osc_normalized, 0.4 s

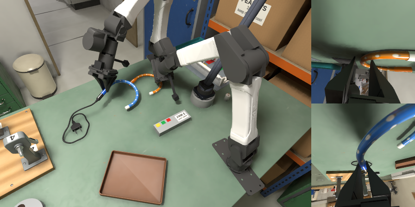R 375 -166 66, 45 37 -81, -64 76 -1, 15. L 121 -166 14, -8 -64 -76, 99 -15 2, 38. Camera 454 415 629, -31 -58 -76, -90 43 4

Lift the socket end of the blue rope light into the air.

[0.009, 0.003, 0.369, 0.024, -0.082, 0.558, 0.73, -0.022, 0.052, 0.012, 0.047, 0.020, -0.009, 0.00]
